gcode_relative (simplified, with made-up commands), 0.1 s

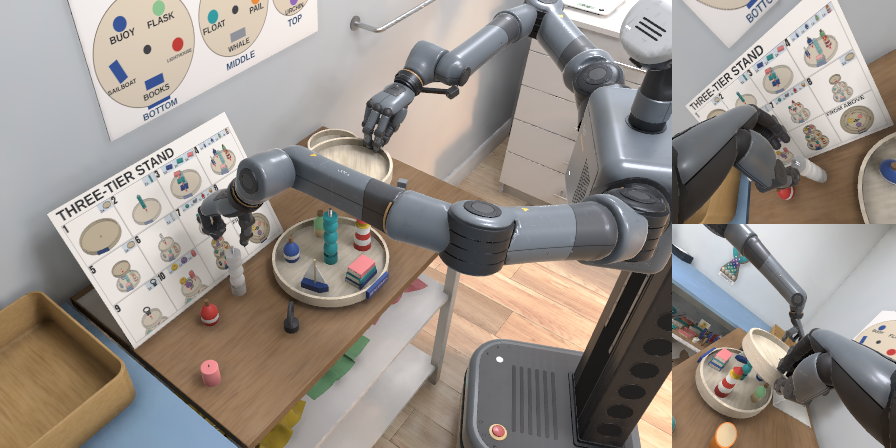R 535 -55 207, 24 41 -88, 43 77 48, 0, tips 17 39 122, 24 56 124, 6 55 124, -14 42 56. L 770 230 161, 0 0 -100, -97 26 0, 40, tips 17 -19 124, 26 -75 125, 6 -75 125, -13 -41 66. Base. Camera 393 1018 970, 16 -72 -68, -98 -21 0

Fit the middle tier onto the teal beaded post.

T1 G91 G1 X8.6 Y20.5 Z-2.0 A0.1 B0.1 C3.4 S0.0
T2 G91 G1 X0.0 Y0.0 Z0.0 A0.0 B0.0 C0.0 S40.2
